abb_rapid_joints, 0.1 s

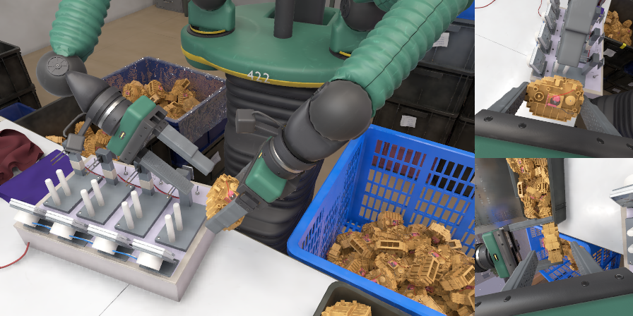R joints 4 51 8 79 55 67 -33, 575 27 277, -5 82 -57, 3 -57 -82, 62. L joints 36 57 50 85 -6 50 -86, 575 85 236, 3 -58 -81, -100 -5 0, 90. Torso joints 679. Camera 962 275 685, -71 -31 -63, -40 92 -1
T_ROB_R: MoveAbsJ [3.8,50.7,7.7,79.1,55.2,66.7,-32.5], vmax, fine, tool0;
T_ROB_R: g_MoveTo 61.8;
T_ROB_L: MoveAbsJ [35.5,56.5,50.0,85.1,-5.6,50.2,-86.2], vmax, fine, tool0;
T_ROB_L: g_MoveTo 90.1;
Set_torso [678.7];

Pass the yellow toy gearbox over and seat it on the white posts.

T_ROB_R: MoveAbsJ [3.9,50.6,7.7,79.2,55.2,66.8,-32.6], vmax, fine, tool0;
T_ROB_L: MoveAbsJ [35.4,56.5,50.0,85.2,-5.6,50.0,-86.0], vmax, fine, tool0;
T_ROB_L: g_MoveTo 86.0;
